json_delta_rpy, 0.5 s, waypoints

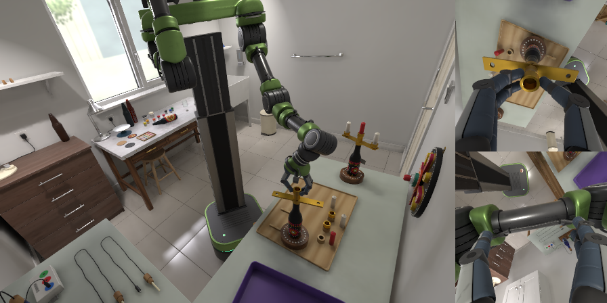R 276 -199 1628, 0 0 -100, 100 0 0, 126, tips 0 -75 146, 12 74 147, -12 74 147. L 670 137 1067, 0 4 -100, -64 -77 -3, 23, tips 0 21 145, 12 -19 146, -12 -20 146. Base. Camera 1209 -219 1662, -83 17 -53, 28 95 -13

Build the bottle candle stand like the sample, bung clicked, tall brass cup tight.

{"right": {"position": {"x": -0.4, "y": 0.0, "z": 0.0}, "rotation": {"roll": 0.1, "pitch": 0.0, "yaw": 0.0}}, "left": {"position": {"x": 1.3, "y": 0.1, "z": 1.0}, "rotation": {"roll": 0.0, "pitch": -0.3, "yaw": 56.2}, "grip": 0.25, "thumb": {"thumb_x": 0.0, "thumb_y": 3.9, "thumb_z": 0.1}, "index": {"index_x": 0.0, "index_y": -3.6, "index_z": 0.1}, "middle": {"middle_x": 0.0, "middle_y": -3.6, "middle_z": 0.1}}, "base": {"forward": 0.0, "left": 0.1, "turn_left": 0.0}}
